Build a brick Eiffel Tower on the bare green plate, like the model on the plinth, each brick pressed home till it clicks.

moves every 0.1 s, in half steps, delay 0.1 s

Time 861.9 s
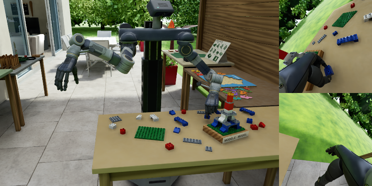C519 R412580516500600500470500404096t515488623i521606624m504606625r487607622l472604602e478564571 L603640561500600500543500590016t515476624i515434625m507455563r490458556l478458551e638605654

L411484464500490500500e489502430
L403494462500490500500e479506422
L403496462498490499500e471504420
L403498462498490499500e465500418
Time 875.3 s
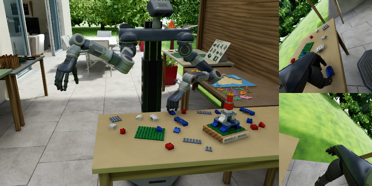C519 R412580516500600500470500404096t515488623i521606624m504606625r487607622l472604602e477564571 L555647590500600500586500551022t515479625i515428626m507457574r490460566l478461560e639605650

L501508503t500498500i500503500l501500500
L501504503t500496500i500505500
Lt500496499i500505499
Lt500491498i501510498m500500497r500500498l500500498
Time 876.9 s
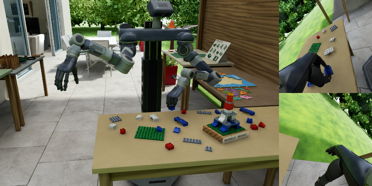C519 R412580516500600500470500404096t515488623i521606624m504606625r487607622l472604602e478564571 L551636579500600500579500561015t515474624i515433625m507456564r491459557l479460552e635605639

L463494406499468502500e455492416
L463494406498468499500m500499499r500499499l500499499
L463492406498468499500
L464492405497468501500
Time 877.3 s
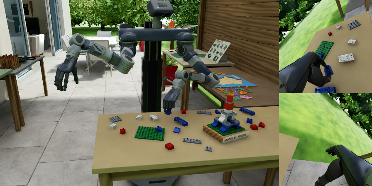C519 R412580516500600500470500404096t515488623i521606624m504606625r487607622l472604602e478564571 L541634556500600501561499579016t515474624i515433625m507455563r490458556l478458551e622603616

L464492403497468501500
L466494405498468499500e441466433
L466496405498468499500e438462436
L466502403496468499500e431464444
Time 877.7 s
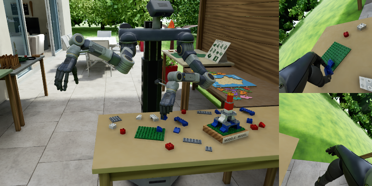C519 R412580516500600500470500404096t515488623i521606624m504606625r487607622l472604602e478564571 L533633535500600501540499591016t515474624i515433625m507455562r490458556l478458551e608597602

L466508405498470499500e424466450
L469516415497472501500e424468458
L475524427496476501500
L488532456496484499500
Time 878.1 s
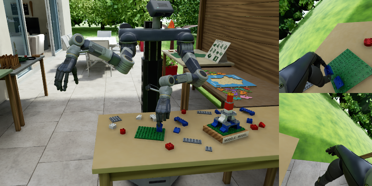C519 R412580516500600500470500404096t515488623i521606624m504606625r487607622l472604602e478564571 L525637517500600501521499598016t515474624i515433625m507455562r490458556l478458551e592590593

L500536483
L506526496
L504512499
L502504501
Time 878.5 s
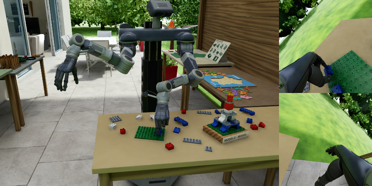C519 R412580516500600500470500404096t515488623i521606624m504606625r487607622l472604602e478564571 L525642514500600500518500598016t515474624i515433625m507455562r490458556l478458551e589591593

hold
hold
L503500503
hold
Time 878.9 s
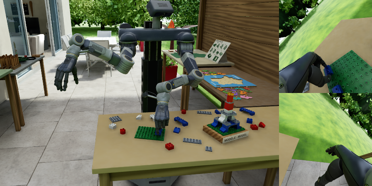C519 R412580516500600500470500404096t515488623i521606624m504606625r487607622l472604602e478564571 L525643514500600500518500598016t515474624i515433625m507455562r490458556l478458551e589591593

hold
hold
L502506501
L502512501
L501514503
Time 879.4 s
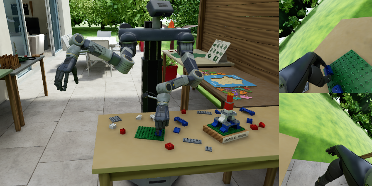C519 R412580516500600500470500404096t515488623i521606624m504606625r487607622l472604602e478564571 L525644514500600500518500598016t515474624i515433625m507455562r490458556l478458551e589592593

L501512503
L501506504
L500502506
L501502504
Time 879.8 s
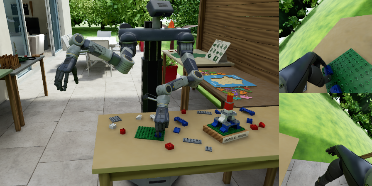C519 R412580516500600500470500404096t515488623i521606624m504606625r487607622l472604602e478564571 L525646514500600500518500598016t515474624i515433625m507455562r490458556l478458551e588593594

L502504501
hold
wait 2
L503504503t502476492i504523492m500501501r500499501l500501501
L502506505t504463484i507535483
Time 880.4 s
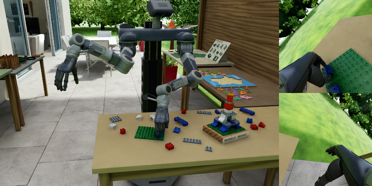C519 R412580516500600500470500404096t515488623i521606624m504606625r487607622l472604602e478564571 L525646514500600500518500598016t515474624i515433625m507455562r490458556l478458551e588592594

L502510505t505460482i508539481r500499500
L502514505t505460482i508540480l501500499
L502518505m500499500
L502522505t504461482
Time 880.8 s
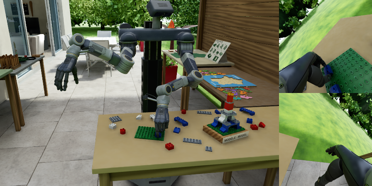C519 R412580516500600500470500404096t515488623i521606624m504606625r487607622l472604602e478564571 L525647514500600499518501598013t515473624i515433625m507456563r490457557l478459552e588593594

L502524505
L502526505
Lt505461482i508539481
Lt504464484i507536483m500500499
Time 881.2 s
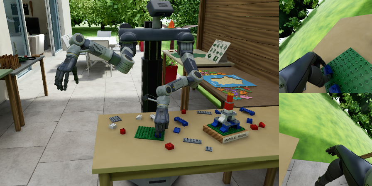C519 R412579517500600500470500404096t515488623i521606624m504606625r487607622l472604602e478564571 L525648514500600499518501598014t515472624i515433625m507455563r490457556l479459551e588593594

L504518506t504470488i506531487l500499500
L504510506t502478493i504522493
L503506503t500492498i501508498m500500501l500501500
L503504503t500501500i500499500m500500501l500501500
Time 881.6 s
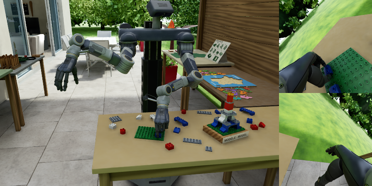C519 R412580516500600500470500404096t515488623i521606624m504606625r487607622l472604602e478564571 L525647514500600499518501598015t515473624i515433625m507455562r490457556l478458551e588593594

L503500503t500501500i500498500
L501498503t500502500i500497500
L502494501t500504500i500497500
L502492501t500510500i500492500m500501505r500502503l500500503
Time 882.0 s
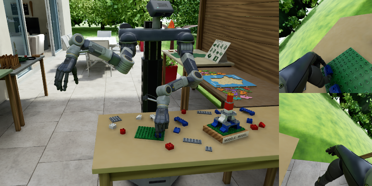C519 R412580516500600500470500404096t515488623i521606624m504606625r487607622l472604602e478564571 L525647514500600500518500598020t515476624i515429625m507455563r490457556l478459551e588593594

L502492501t500508500i500494500m500500506r500501503l500501503
Lt500504500i500497500m499500506r500502507l501502506
Lm499500505r500500504l501501504
Lm500501505r500500504
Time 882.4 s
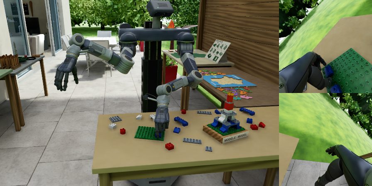C519 R412580516500600500470500404096t515488623i521606624m504606625r487607622l472604602e478564571 L525646514500600500518500598029t515483624i515424625m506455570r490459562l479461556e588593594

L501496503m500501504r500500502l500500502
L501478503m500500502
L503458503m500500501r500500502l500500502e508482490
L510450508499490502500r500500502
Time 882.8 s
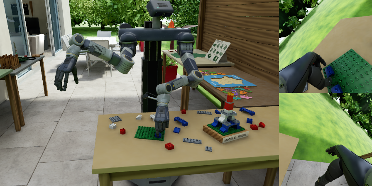C519 R412580516500600500470500404096t515488623i521606624m504606625r487607622l472604602e478564571 L525642514500600500518500598028t515483624i515424625m506456574r490459564l478461558e589591593

L521454514500478500500r500501501
L526464516500468500500r500501501
L528476516500464500500
L529486519500464500500
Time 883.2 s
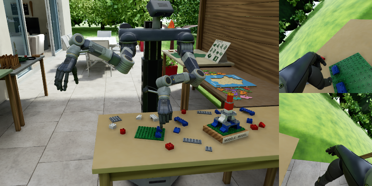C519 R412580516500600500470500404096t515488623i521606624m504606625r487607622l472604602e478564571 L530634517500600500496500600028t515483624i515424625m506456574r490460566l478461559e591590593

L531490519500464500500
L531496519500464500500
L529500519500464500500e498500499
L529502521501464498500
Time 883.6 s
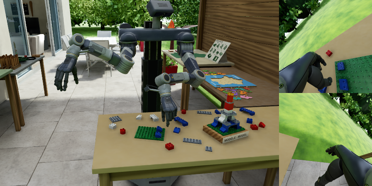C519 R412580516500600500470500404096t515488623i521606624m504606625r487607622l472604602e478564571 L536633521500600499469501595028t515483624i515424625m506456574r490460566l478461559e592592594

L531502519501464498500
L529504519502464501500
L529502519502464501500
L529502519500464500500
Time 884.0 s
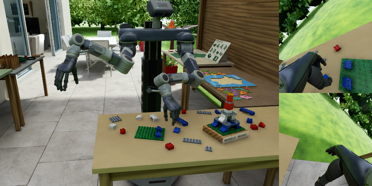C519 R412580516500600500470500404096t515488623i521606624m504606625r487607622l472604602e478564571 L542634524500600500447500585028t515483624i515424625m506456574r490460566l478461559e591593594

L531502519500464500500
L531502519500466500500
L529504519501466498500
L528508518501466498500e492498497
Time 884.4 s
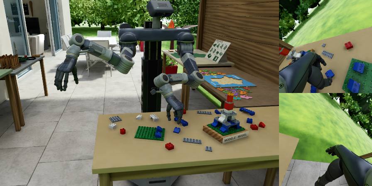C519 R412580516500600500470500404096t515488623i521606624m504606625r487607622l472604602e478564571 L549635528500600500424500566028t515483624i515424625m506456574r490460566l478461559e590594595

L524512515500470500500
L521516512500478500500
L514522509500484500500
L506516506
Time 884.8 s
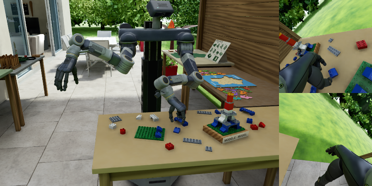C519 R412580516500600500470500404096t515488623i521606624m504606625r487607622l472604602e478564571 L553639530500600500414500551028t515483624i515424625m506456574r490460566l478461559e589596596

L503508503
L502504501
hold
L501500503
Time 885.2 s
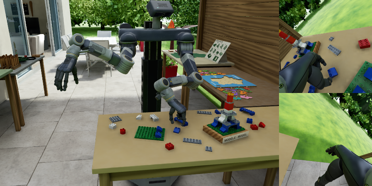C519 R412580516500600500470500404096t515488623i521606624m504606625r487607622l472604602e478564571 L553640530500600500414500550028t515483624i515424625m506456574r490460566l478461559e589596596

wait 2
L502512501500498500500
L502524501
L500528500500498500500
L500526500t500496500i500504500
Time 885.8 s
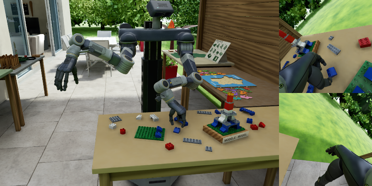C519 R412580516500600500470500404096t515488623i521606624m504606625r487607622l472604602e478564571 L554643530500600500413500549028t515483624i515424625m506456574r490460566l478461559e588597597

L501522503t500489500i500511500
L503514503t500497500i500503500
L501508503i500501500
Lt500502500i500502500
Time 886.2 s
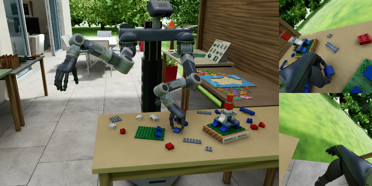C519 R412580516500600500470500404096t515488623i521606624m504606625r487607622l472604602e478564571 L553648530501600500413500549019t515477624i515430625m506456574r490460566l478461559e587598597

L501500503t501495500i501507499m500500499r500500499
Lt501489499i502512498m500500497r500500497l501500498
Lt500496500i500503500m500500501r499500500l501500500
Li500503500m500500501
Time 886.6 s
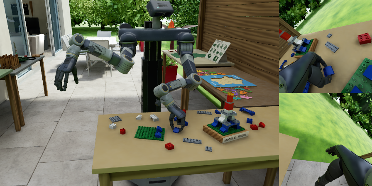C519 R412580516500600500470500404096t515488623i521606624m504606625r487607622l472604602e478564571 L553648530500600500413500549016t515476624i516433625m506456572r490460564l479461558e587598598

Lt501493498i501508498m500500499r500500499l500500499
Lt501488497i502514496m500500497r500500497l500500497
L502496501m500500497
L501478503t501486497i502514496m500500497r500500497l501499498
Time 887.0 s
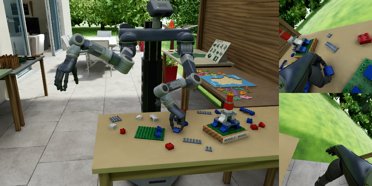C519 R412580516500600500470500404096t515488623i521606624m504606625r487607622l472604602e478564571 L553648530500600500413500549016t515476624i516434625m507456571r490460563l479460556e587598597

L499456502500502500500m500500497r500500497l501499498
L487442500500510500500m500500497l501499498
L472442494500520500500m500500497r500500497l500500498e500472483
L458458492500530500500
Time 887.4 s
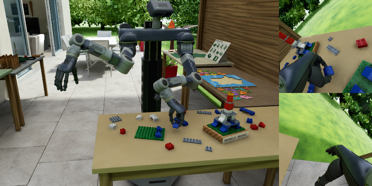C519 R412580516500600500470500404096t515488623i521606624m504606625r487607622l472604602e478564571 L550638529500600500417500555016t515475624i516434625m507456568r490460560l479459554e587595595

L450474491500536500500m500500497r500499497l500500498
L446484492500538500500
L446486490499538502500m500500497l500499498
L448492490499536502500
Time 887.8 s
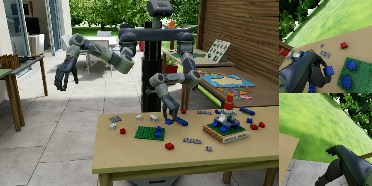C519 R412580516500600500470500404096t515488623i521606624m504606625r487607622l472604602e478564571 L539633527500600500435500576016t515475624i516434625m507456564r490459557l479459552e585592593

L448496490500536500500m500499498r500499499
L446498490500538500500
L446498490499538502500e487486493
L448498490499538502500r499498499
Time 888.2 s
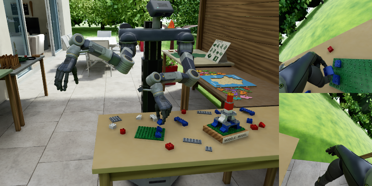C519 R412580516500600500470500404096t515488623i521606624m504606625r487607622l472604602e478564571 L526633524500600500459500591016t515475624i516434625m507455563r490458556l478459551e582590592

L448498490499538502500
L448500490499538502500
L448502490498536499500
L446504490498536499500
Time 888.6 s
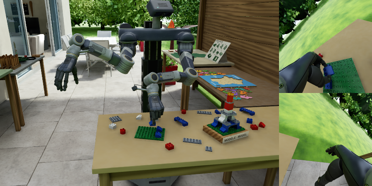C519 R412580516500600500470500404096t515488623i521606624m504606625r487607622l472604602e478564571 L515634522501600500487500599016t515475624i516434625m507455563r490457556l478459551e578588591

L448506490499538502500
L452512492499536502500
L457518491499530502500
L472528494499520502500
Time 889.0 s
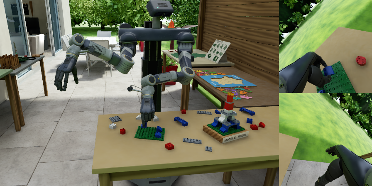C519 R412580516500600500470500404096t515488623i521606624m504606625r487607622l472604602e478564571 L504637519500600500513500599016t515475624i516434625m507455563r490457556l478459551e572586591

L487534500499510502500
L497528503
L501512503
L503504503
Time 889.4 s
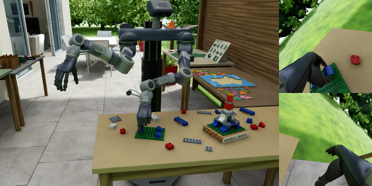C519 R412580516500600500470500404096t515488623i521606624m504606625r487607622l472604602e478564571 L502642519500600500517500598016t515475624i516434625m507455563r490457556l478459551e570588593

hold
hold
hold
Lt502486497i501513497
hold
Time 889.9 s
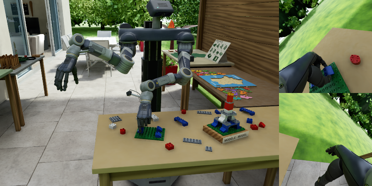C519 R412580516500600500470500404096t515488623i521606624m504606625r487607622l472604602e478564571 L502643519500600500517500599016t515475624i516434625m507455563r490457556l478459551e570588593

hold
hold
L504502499
L505506498500498500500
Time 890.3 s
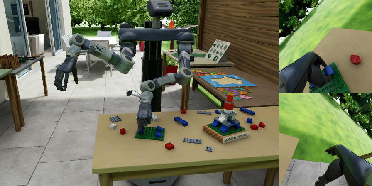C519 R412580516500600500470500404096t515488623i521606624m504606625r487607622l472604602e478564571 L502643519500600500517500599016t516475624i515433625m507455562r490457556l478459551e570588593

L504508499500496500500
L503508499498496499500
L502510501
L501510503
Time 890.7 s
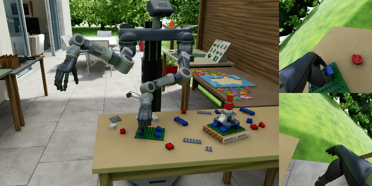C519 R412580516500600500470500404096t515488623i521606624m504606625r487607622l472604602e478564571 L502645518500600500515500599016t516475624i515433625m507455562r490457556l478459551e569588593

L501506504500500500500
L501502504
L501502504
L501504503
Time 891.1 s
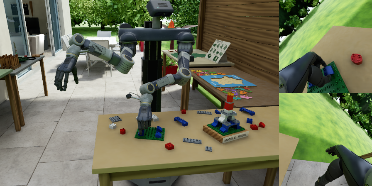C519 R412580516500600500470500404096t515488623i521606624m504606625r487607622l472604602e478564571 L502646518500600500515500599016t515475624i515433625m507455562r490457556l478459551e569589593

hold
hold
L503504503
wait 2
Lt503477493i504524491m500500501r500500501l500500501
L502508505t505464485i507536482
L502512505t505460482i507539479e499498497
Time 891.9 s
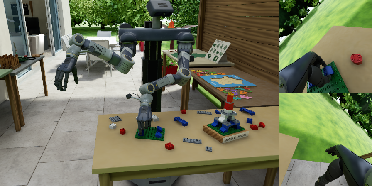C519 R412580516500600500470500404096t515488623i521606624m504606625r487607622l472604602e478564571 L502646518500600499515501599015t515474624i515434625m507455563r490457556l478459551e569589593

L502514507t505459481i507539479l501500499
L504518508t505460482r500500499
L502522507i507540479m500500499
L502524507
